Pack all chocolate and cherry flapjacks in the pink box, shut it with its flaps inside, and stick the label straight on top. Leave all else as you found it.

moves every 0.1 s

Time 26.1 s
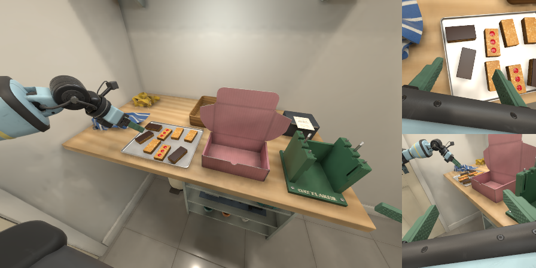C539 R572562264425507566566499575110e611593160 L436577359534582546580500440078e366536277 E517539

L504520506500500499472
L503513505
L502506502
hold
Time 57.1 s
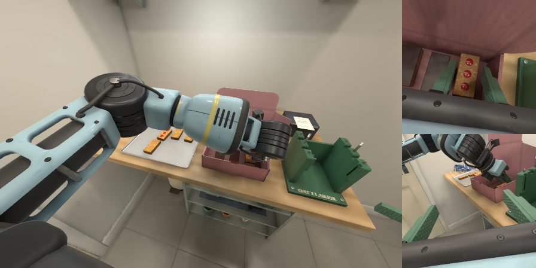C539 R572562265425507566566499575110e611593160 L548584337519575563596500472044e463528309 E517539

L484462489499502500500
L470470494498503499500
L457480502498504498500
L450490508498505498500e440493506
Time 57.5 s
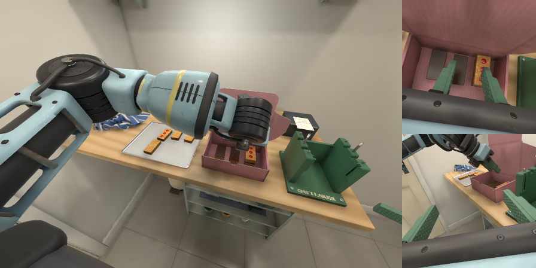C539 R572562265425507566566499575110e611593160 L533573336523576560594497467044e448520312 E517539

L448497511498504498500e441497502
L449501512
L449501514499502500500
L449503515
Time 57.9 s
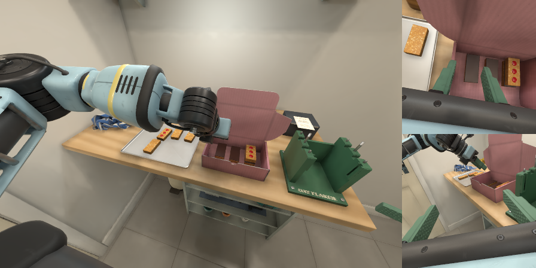C539 R572561264425507566566499575110e611593160 L511572341527577558593495463044e423520311 E517539

L449504516500501500500e448507489
L449504517e450505485
L449503518e452505482
L450504518500500501500
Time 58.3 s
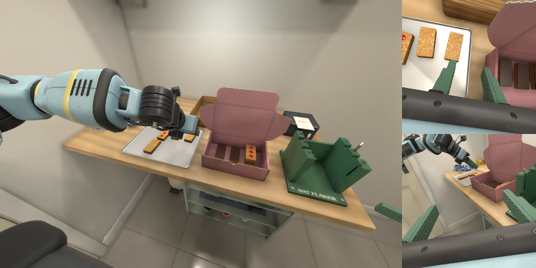C539 R572562264425507566566499575110e611593160 L489574348527577558593495463044e401523306 E517539

L450505519501500502500
L451508521
L452511522502499501500e468510479
L456515523502498502500
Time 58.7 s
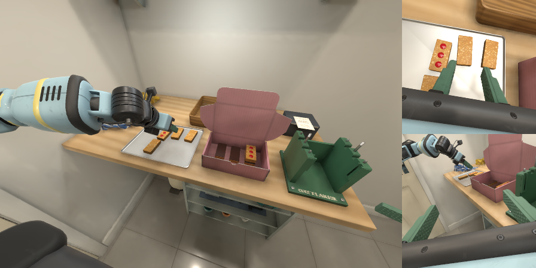C539 R572561264425507566566499575110e611593160 L469578357525576559593498463044e385527297 E517539

L462516523502498502500
L472514518502499502500
L481510512
L491505505
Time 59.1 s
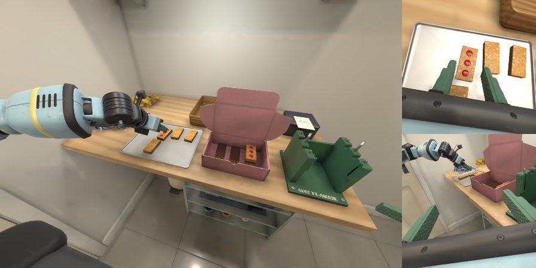C539 R572561264425507566566499575110e611593160 L458583364523576561593500464044e379531292 E517539

hold
L500500500
hold
L500501501
L502505504
L504511508500501500500
